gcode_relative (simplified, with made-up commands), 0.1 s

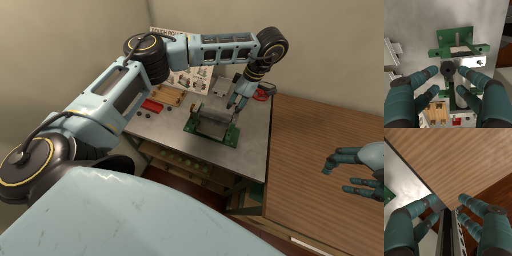R 370 -266 214, 0 0 -100, -51 -86 0, 32, tips 19 -24 131, 19 24 131, -19 24 131, -19 -25 131. L 517 55 180, -1 12 -99, -100 0 1, 30, tips 19 23 131, 19 -23 131, -19 -22 131, -19 22 131. Base. Head 29 56. Camera 116 32 555, 49 27 -83, 48 -88 0

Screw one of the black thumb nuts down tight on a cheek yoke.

T1 G91 G1 X0.0 Y0.0 Z0.0 A0.0 B0.0 C0.0 S32.0
T2 G91 G1 X-3.1 Y-1.9 Z-0.1 A0.0 B0.0 C12.4 S30.4
